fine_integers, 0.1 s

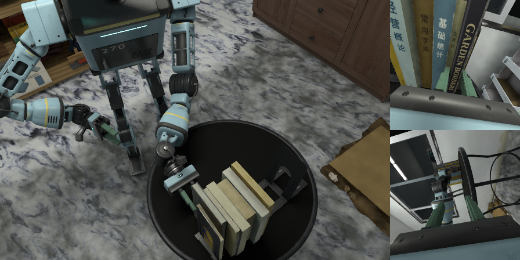R 364 -146 65, 84 54 0, 1 -1 -100, 50. L 767 51 114, 95 24 -22, 25 -97 -1, 26. Base. Camera 1188 -82 1100, -57 19 -80, 35 94 -3
36414,-14588,6479,-14330,7706,-7868,4977,76674,5139,11436,-23143,-2813,-18575,2582,0,0,0

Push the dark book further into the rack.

36424,-14557,6495,-14329,7705,-7867,4977,74853,4780,10653,-23329,-2926,-18469,3483,3,-1,-1
